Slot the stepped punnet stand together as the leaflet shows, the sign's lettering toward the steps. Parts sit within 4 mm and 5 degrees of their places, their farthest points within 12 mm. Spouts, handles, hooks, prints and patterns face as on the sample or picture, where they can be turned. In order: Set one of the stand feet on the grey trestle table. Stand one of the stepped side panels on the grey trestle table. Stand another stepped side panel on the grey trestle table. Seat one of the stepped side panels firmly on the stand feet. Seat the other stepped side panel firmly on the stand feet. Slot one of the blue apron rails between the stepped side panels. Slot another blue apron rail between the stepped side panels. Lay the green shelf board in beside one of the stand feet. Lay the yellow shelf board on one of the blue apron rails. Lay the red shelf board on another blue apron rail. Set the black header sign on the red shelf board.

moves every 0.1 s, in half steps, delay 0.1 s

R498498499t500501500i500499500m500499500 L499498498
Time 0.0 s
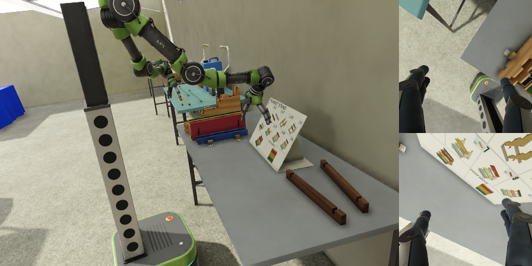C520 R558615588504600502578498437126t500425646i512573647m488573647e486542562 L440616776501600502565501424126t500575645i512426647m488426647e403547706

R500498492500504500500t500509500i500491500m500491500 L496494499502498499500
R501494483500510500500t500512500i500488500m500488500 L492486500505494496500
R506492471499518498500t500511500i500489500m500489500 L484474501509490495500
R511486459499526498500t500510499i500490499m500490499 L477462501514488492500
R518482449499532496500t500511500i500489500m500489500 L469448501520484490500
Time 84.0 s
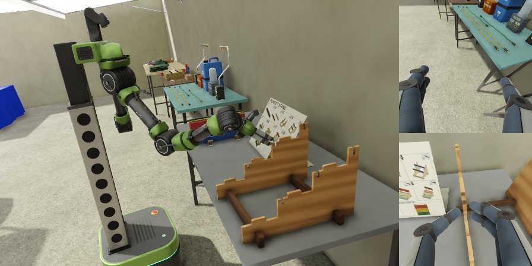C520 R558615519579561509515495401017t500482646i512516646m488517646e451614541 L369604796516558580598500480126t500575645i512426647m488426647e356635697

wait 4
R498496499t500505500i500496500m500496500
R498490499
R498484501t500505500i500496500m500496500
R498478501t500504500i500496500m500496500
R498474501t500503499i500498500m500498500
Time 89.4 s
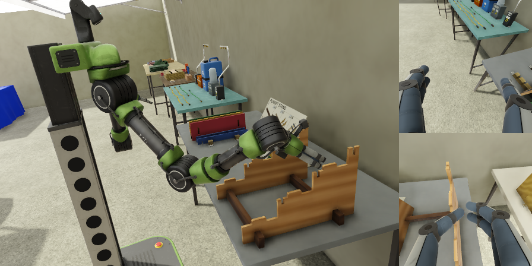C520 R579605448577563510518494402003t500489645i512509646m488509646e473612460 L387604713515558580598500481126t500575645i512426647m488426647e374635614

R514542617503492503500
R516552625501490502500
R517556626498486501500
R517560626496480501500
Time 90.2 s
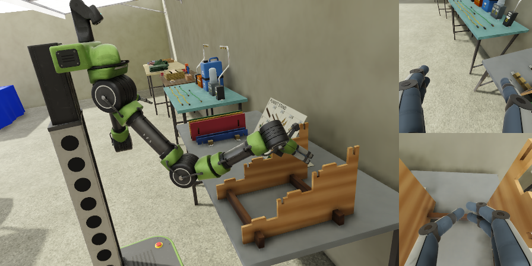C520 R584623486571566524537493408003t500489645i512509646m488509646e474617478 L387604713515558580598500481126t500575645i512426647m488426647e374635614

R513570615502468514500
R509578600505472515500
R507584579506476513500
R503584551505484509500
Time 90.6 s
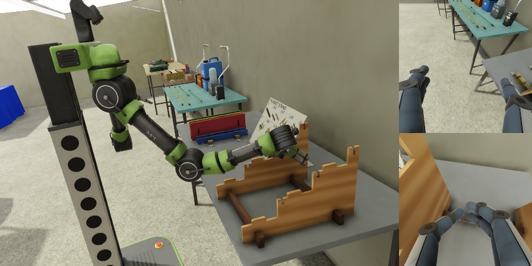C520 R586636504561571536553498415003t500489645i512509646m488509646e478615483 L387604713515558580598500481126t500575645i512426647m488426647e374635614

R500578529504492505500
R499564511
R499548502
R498528499
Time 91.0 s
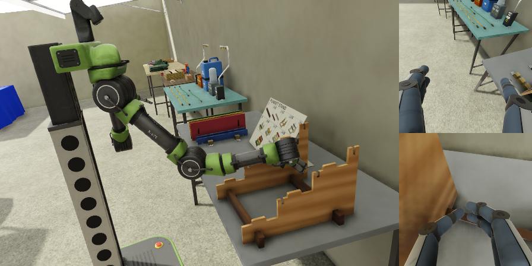C520 R586649508558571539556500417003t500489645i512509646m488509646e479614484 L387604713515558580598500481126t500575645i512426647m488426647e374635614

R498514499
hold
hold
hold
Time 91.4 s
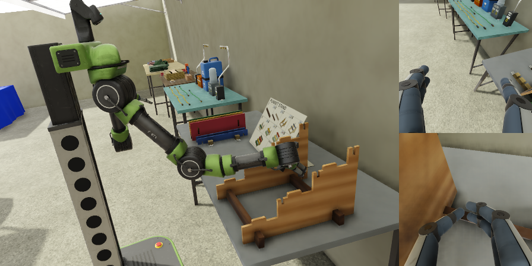C520 R586650508558572539556500417003t500489645i512509646m488509646e478614484 L387604713515558580598500481126t500575645i512426647m488426647e374635614

L501482498t500496500i500504500m500504500
L509468495499504498500t500488500i500512500m500512500
L536460489497512497500t500488500i500512500m500512500
L565468481494524493500t500489500i500511500m500511500
L596484471489532493500t500489500i500511500m500511500
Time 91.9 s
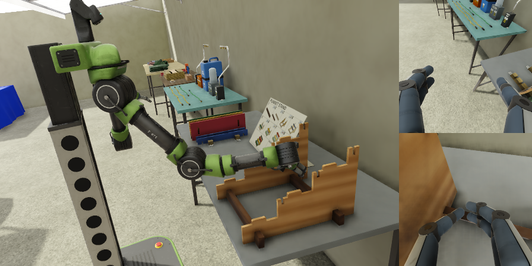C520 R586650508558572539556500417003t500489645i512509646m488509646e478614484 L392599712521559578597498476107t500562646i512439647m488439647e374633619

L616496461489540491500t500489500i500511500m500511500
L626506452487542491500t500489500i500511500m500511500
L628512445489544491500t500489500i500511500m500511500
L626514439489542491500t500489500i500511500m500511500
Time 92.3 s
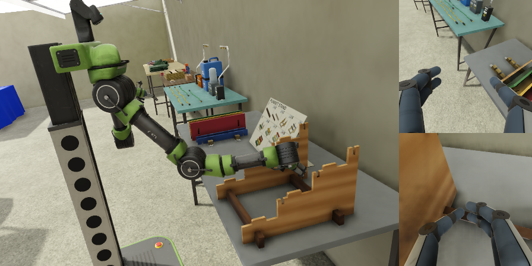C520 R586650508558572539556500417003t500489645i512509646m488509646e478614484 L412600705540562567589492455081t500549646i512452647m488452647e377633621

L622514434489542491500t500489500i500511500m500511500
L620514427489540491500t500489500i500512500m500512500
L617514423489538493500t500489500i500512500m500512500
L613514418490536495500t500488500i500512500m500512500
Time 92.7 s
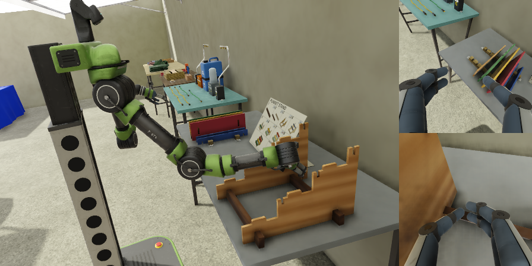C520 R586650508558572539556500417003t500489645i512509646m488509646e478614484 L433602693557564553576485437054t500536646i512465647m488465647e381634618

L612514414493536496500t500488500i500512500m500512500
L609514409493534496500t500487500i500512500m500512500
L605514406493534496500t500491497i500507498m500507498
L600512401493532498500t500496500i500503500m500503500
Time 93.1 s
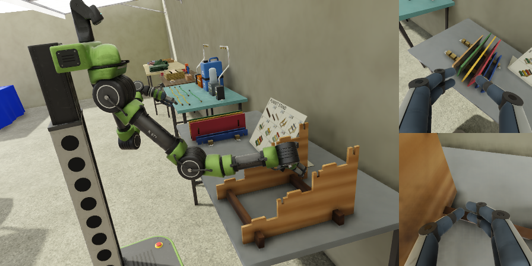C520 R586650508558572539556500417003t500489645i512509646m488509646e478615484 L452605678567564538562480424027t500522646i512478647m488478647e385635614

L597512398496530499500t500493498i500505499m500505499
L593512393498528501500t500485495i500512497m500512497
L590510390498526501500t500497499i500503499m500503499
L587510386501524502500t500505502i500498501m500498501
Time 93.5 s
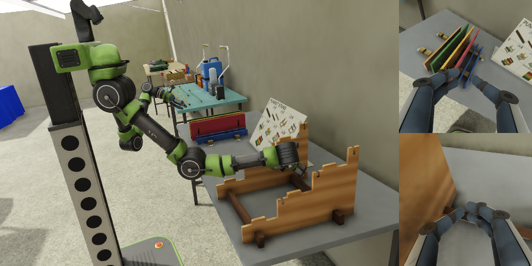C520 R586650508558572539556500417003t500489645i512509646m488509646e478615484 L467607663571565527551479416010t500512642i512485645m488485645e387635610

L585508385502522501500
L582508382505520503500
L579508380505518503500
L577508379507518504500
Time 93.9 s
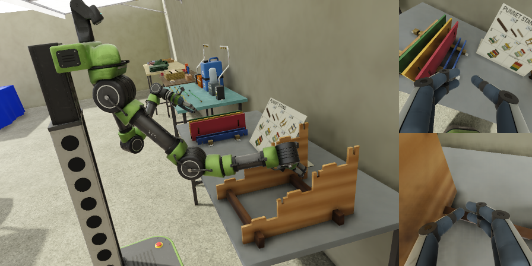C520 R586650508558572539556500417003t500489645i512509646m488509646e478615484 L483609641573566518539482410022t500520645i512481647m488481647e390635606

L574506378509516503500
L573504376511514501500
L573504374511512501500
L573504374511510501500
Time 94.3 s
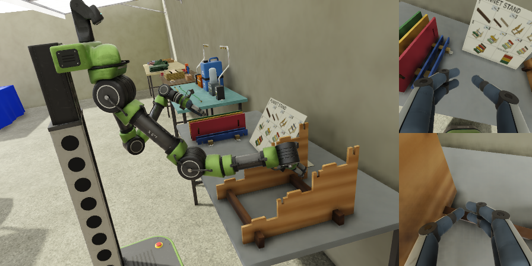C520 R586650508558572539556500417003t500489645i512509646m488509646e478615484 L496610620573567516532488406022t500520646i512481647m488481647e393635602

L571504374511508501500
L571504374510508499500
L569504373510506499500
L569506373508506500500
